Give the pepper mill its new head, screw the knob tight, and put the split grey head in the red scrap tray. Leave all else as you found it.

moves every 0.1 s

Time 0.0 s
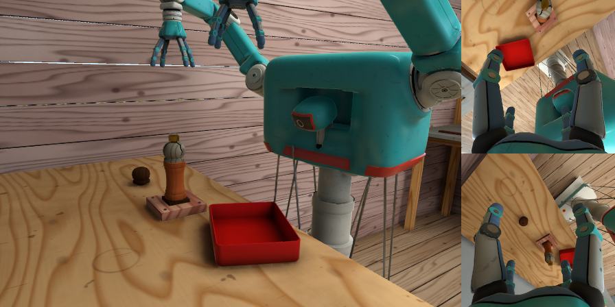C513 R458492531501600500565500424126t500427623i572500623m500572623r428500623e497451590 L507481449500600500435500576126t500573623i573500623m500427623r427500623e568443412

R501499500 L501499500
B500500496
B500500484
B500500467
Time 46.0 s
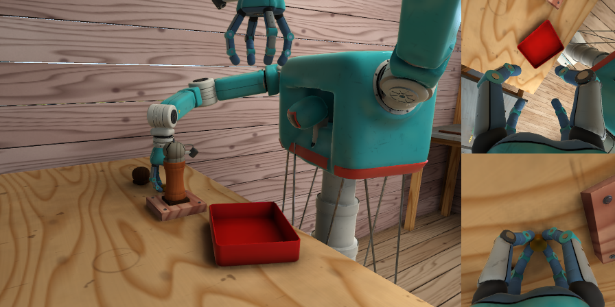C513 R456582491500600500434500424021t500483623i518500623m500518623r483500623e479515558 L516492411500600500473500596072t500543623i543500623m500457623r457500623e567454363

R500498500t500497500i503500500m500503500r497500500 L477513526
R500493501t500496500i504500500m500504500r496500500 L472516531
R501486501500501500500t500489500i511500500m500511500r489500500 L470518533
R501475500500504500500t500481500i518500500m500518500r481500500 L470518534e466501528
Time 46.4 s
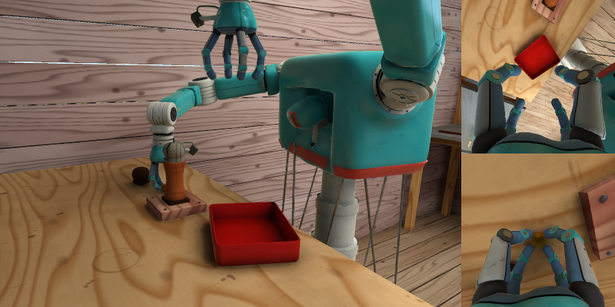C513 R456580491500600500434500425031t500477623i523500623m500522623r478500623e479513559 L504499423500600500473500596072t500543623i543500623m500457623r457500623e552455371

R500466501500506500500t500480500i521500500m500521500r479500500 L470518534
R495461505500509500500r484500500 L469517534
R487462511500512500500t500493500i509500500 L469518533
R477474520500513500500t500497500 L469518534
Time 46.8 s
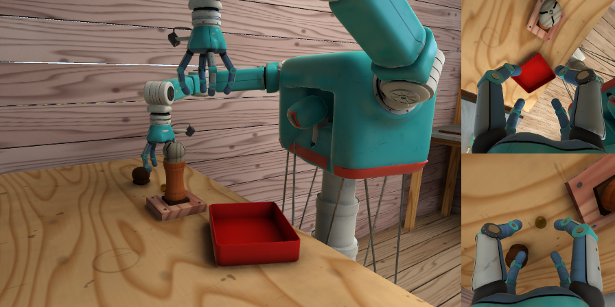C513 R453564493500600500425500434070t500458623i542500623m500542623r459500623e478505561 L489508438500600500473500596072t500543623i543500623m500457623r457500623e537457385

R469489527500514499500 L470518534
R467497529500514500500 L470520533
R469500528500513500500r499500500 L471523532
R476502521500510500500 L476528527
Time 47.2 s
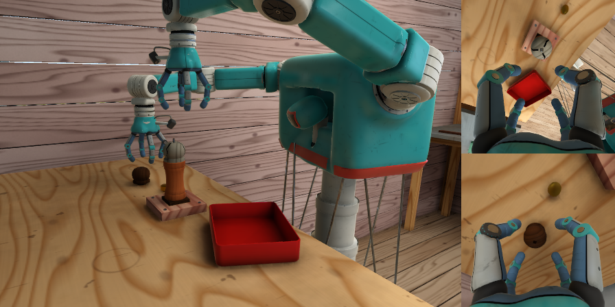C513 R438562505501600500413501451072t500457623i543500623m500543623r457500623e478504565 L475517452501600500473500596072t500543623i543500623m500457623r457500623e526464401

R484505513500506500500 L481532521
R493505506500503501500 L489529513
R499504502 L496522506e495509507
R501501501 L500513502
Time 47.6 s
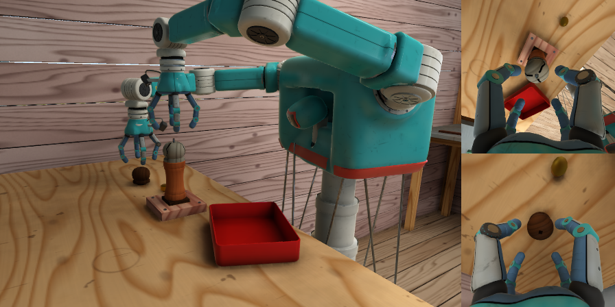C513 R433565508500600500410500457072t500457623i543500623m500543623r457500623e478505565 L469530458500600500473500596072t500543623i543500623m500457623r457500623e521471408

L501506501
R501499500
hold
L501498500
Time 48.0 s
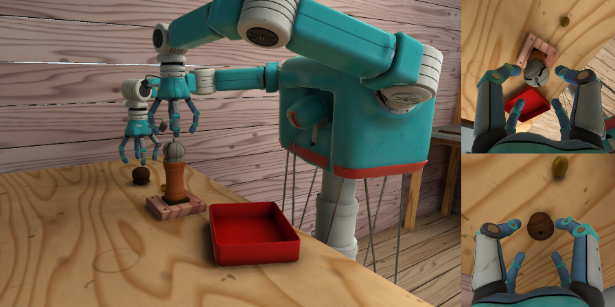C513 R433565508500600500410500457072t500457623i543500623m500543623r457500623e478505565 L469532458500600500473500596072t500543623i543500623m500457623r457500623e520472408

hold
hold
R501502499 L501502499
R501506498 L501508499
R502513498 L500515498
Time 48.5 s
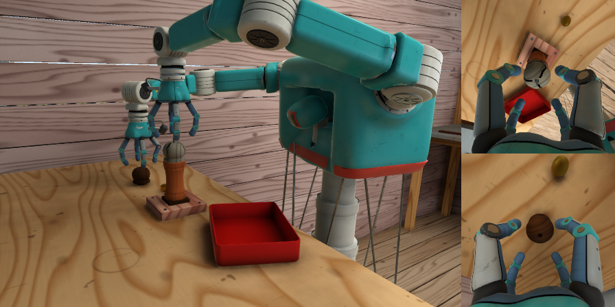C513 R434567508500600500410500457072t500457623i543500623m500543623r457500623e478506565 L469535458500600500473500596072t500543623i543500623m500457623r457500623e520473408

R502517498 L500519498
R501518499 L501519499
R501515500 L501516501
R501510500 L501512501
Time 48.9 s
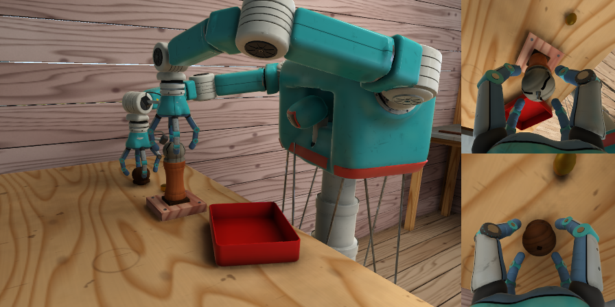C513 R434575507500600500410500457072t500457623i543500623m500543623r457500623e479510563 L468543458500600500473500596072t500543623i543500623m500457623r457500623e519477407

R501506500t500504500i496500500m500496500r504500500 L501507500t500496500i496500500m500504500r504500500
Rt500505500i495500500m500495500r505500500 L501502500t500495500i495500500m500505500r505500500
R501499501500501500500t500505500i495500500m500495500 L501499500500501500500i495500500m500505500r505500500
Rt500505500i495500500m500495500r505500500 Lt500495500i495500500m500505500r505500500
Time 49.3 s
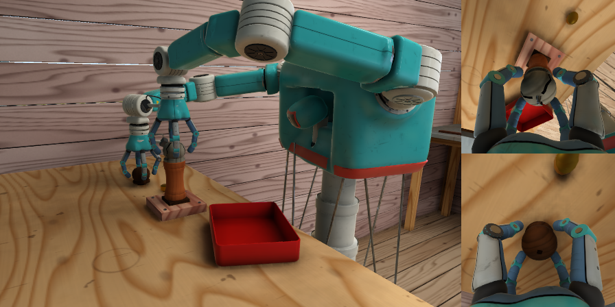C513 R434576507500600500410500457064t500462623i539500623m500539623r461500623e479511563 L468545458500600500474500596064t500538623i539500623m500461623r461500623e519478407

Rt500505500i495500500m500495500r505500500 Lt500495500i495500500m500505500r505500500
Rt500505500i495500500m500495500r505500500 Lt500495500i495500500m500505500r505500500
Rt500505500i494500500m500495500r505500500 Lt500495500i494500500m500505500r506500500
Rt500505500i494500500m500495500r505500500 Lt500501500i494500500m500505500r506500500
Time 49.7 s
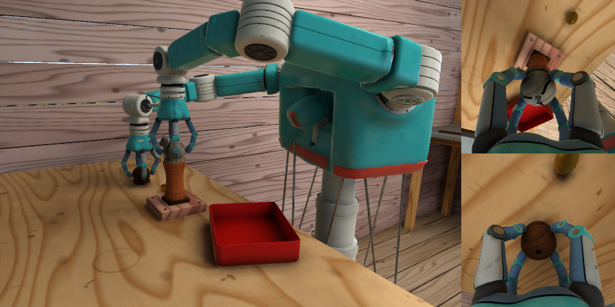C513 R434576507500600500410500457053t500467623i534500624m500534623r466500623e479511563 L468545458500600500474500597054t500534623i534500624m500466623r467500624e519478407

Rt500502500i497500500m500499500r505500500 Lt500501500i499500500m500505500r506500500
R500497500t500503499i494500498m500495499r505500499 L501498500t500495499i493500498m500506498r507500498
R500492500500501500500t500509497i485500495m500485496r513500496 L501493500t500487497i484500495m500515495r516500495
R501484499500502500500t500516495i477500491m500477492r522500492 L501486501t500482494i475500490m500523490r524500490
R502471500500503500500t500517494i475500491m500475491r524500491 L501480501t500483494i475500490m500524491r524500490
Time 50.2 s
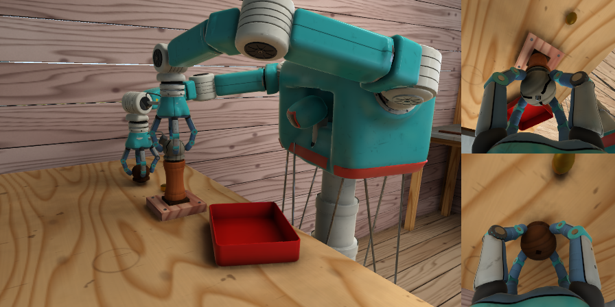C513 R434573507500600500409500459050t500469623i532500623m500533623r468500623e479510563 L468542458500600500474500597051t500533623i533500623m500469623r469500623e519477407

R502460500500504500500i476500491m500476491r523500491 L501477500m500523491
R501453500500505500500 L501476500
R501449500500506500500 L501475500
R502448498500506500500 L502471500
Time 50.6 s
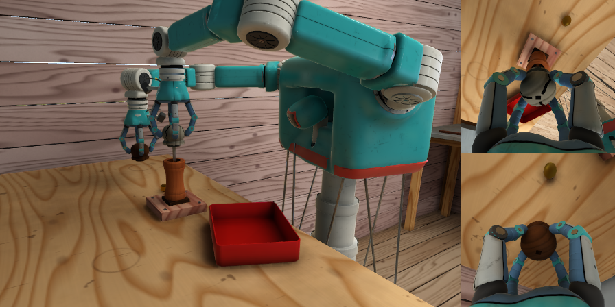C513 R434554507500600500406500466050t500469623i532500623m500533623r468500623e478500565 L468533458500600500474500597050t500533623i533500623m500469623r469500623e520473408

R504449496500506500500 L505467497
R508451491500507500500 L516471486
R512454485500508500500 L528481474
R517460476500507500500 L535491467
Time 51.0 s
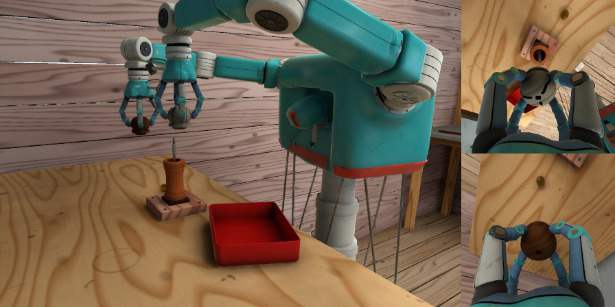C513 R437534503500600500403500476050t500469623i532500623m500533623r468500623e479489562 L475522452500600500474500597050t500533623i533500623m500469623r469500623e525466400

R521467469500507500500 L537500466e523489457
R525477464500508500500 L537508467
R527485461500507500500 L535514468
R528492459500506500500 L533522469
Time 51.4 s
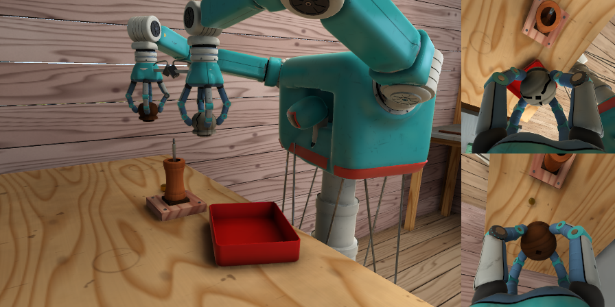C513 R446524491500600500401500486050t500469623i532500623m500533623r468500623e479484552 L489524439500600500474500597050t500533623i533500623m500469623r469500623e536463381

R529496459500506500500 L531527471499499500500
R529498459500505500500 L530529472
R528499460500505500500 L529530473
R527500460500505500500 L528532474
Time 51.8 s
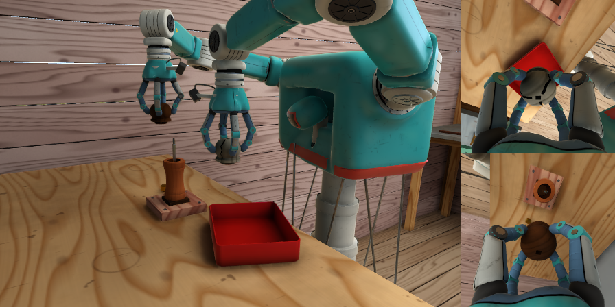C513 R460523470500600500400500495050t500469623i532500623m500533623r468500623e481483538 L504538425499600499473500596050t500533623i533500623m500469623r469500623e545468368

R525502463500505500500 L526533476e518513477
R519506474499504500500 L521535481e511514485
R511510486 L514535488e504516490
R505510495500501500500 L507528495e499514494
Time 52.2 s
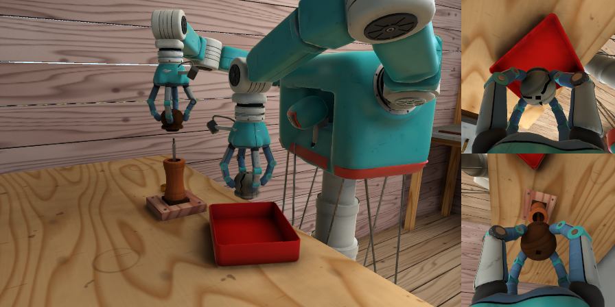C513 R468526459500600500400500501050t500469623i532500623m500533623r468500623e484484529 L514554417500600500473500596050t500533623i533500623m500469622r469500623e550474361

R502505499 L503518498e497509498
R501501500 L502508500t500483494i475499491m500522492r522499491
hold
hold
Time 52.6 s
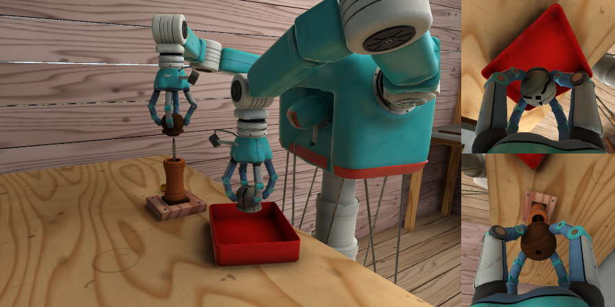C513 R469528458500600500400500502050t500469623i532500623m500533623r468500623e484485528 L514560417500600499473501596050t500533623i533500623m500469623r469500623e549477361

Li475499491r522499492
Li475499491r522499492
Li475499491r522499492
Li475499491r522499492
R502500501 Li475499491r522499492
R503503501 Li475499491r522499492
R502504501499500501500 Li475498491r522498492
